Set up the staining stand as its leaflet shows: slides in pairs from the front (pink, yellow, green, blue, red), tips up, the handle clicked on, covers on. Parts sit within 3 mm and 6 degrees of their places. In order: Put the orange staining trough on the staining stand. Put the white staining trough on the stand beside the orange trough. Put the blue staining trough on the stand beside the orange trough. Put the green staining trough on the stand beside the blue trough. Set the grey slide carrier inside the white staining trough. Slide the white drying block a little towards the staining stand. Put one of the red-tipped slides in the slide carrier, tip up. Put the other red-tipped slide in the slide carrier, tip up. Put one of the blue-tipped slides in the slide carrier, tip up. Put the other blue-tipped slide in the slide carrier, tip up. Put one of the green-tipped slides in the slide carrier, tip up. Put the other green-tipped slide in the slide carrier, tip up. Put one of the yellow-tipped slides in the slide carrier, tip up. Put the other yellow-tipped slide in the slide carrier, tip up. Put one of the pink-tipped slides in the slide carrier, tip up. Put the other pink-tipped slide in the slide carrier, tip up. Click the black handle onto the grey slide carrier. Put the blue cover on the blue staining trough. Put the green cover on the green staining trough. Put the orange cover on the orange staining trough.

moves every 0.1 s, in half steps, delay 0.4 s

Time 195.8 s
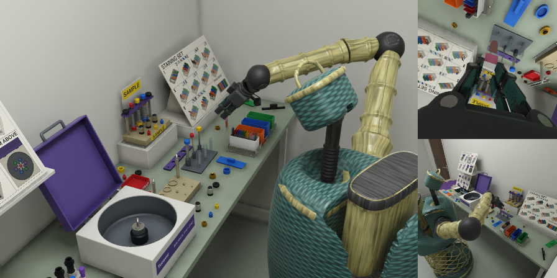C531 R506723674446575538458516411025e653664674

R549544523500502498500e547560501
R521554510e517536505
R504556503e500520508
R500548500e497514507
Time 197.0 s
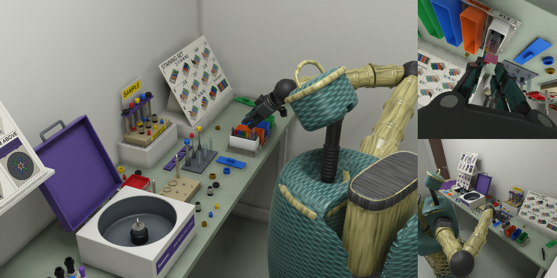C531 R533742688448575540457518411025e682693676

R496508499
R496506499500500498500
R500506498
R500504498
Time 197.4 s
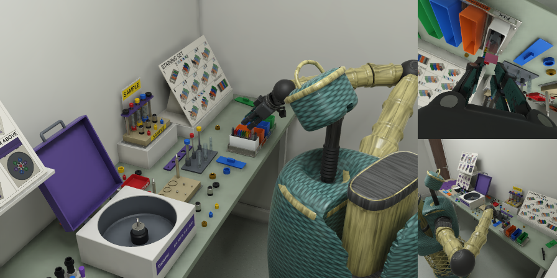C531 R532744688449576541457518412025e681692676

R498502498
R496504497
R500506500498500502500
R503506505493500503500
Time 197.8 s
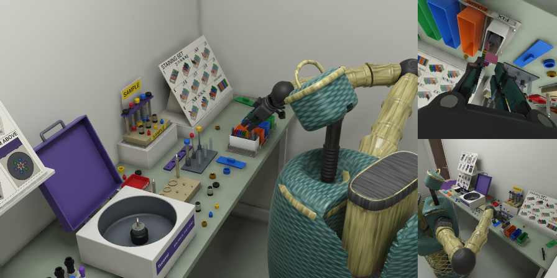C531 R532745688450576541457519412025e680691677

R505506507491500504500
R503506507491500504500
R503506507491500504500
R503508507493500505500
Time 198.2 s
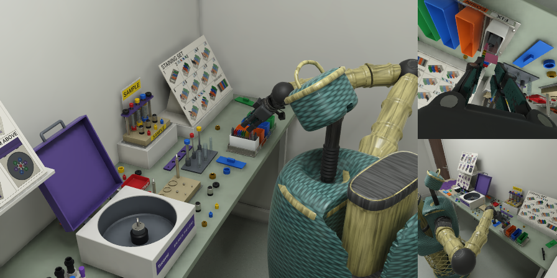C531 R532746688449576540457518412025e680692677

R503508505493500503500
R503508505493500503500
R503508505493500503500
R501510504495500503500
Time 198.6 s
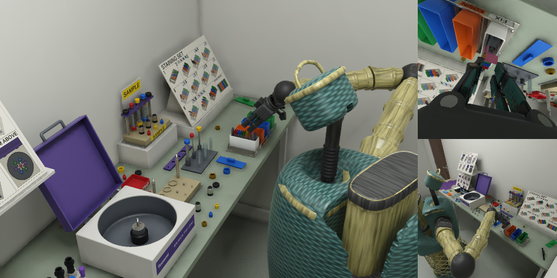C531 R533748690446577535456510411025e683696677

R502510502496500501500
R502510502496500501500
R500508502
R500510500
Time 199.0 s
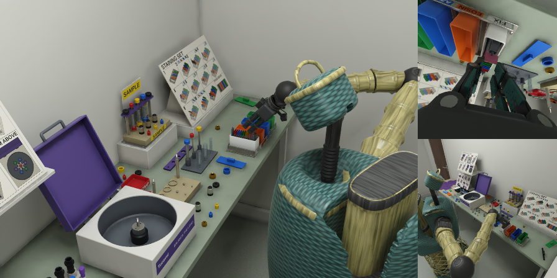C531 R534750691444577531456504410025e685700677

R500510498
R500508498500500500510
R498504500500500500508
R498502500
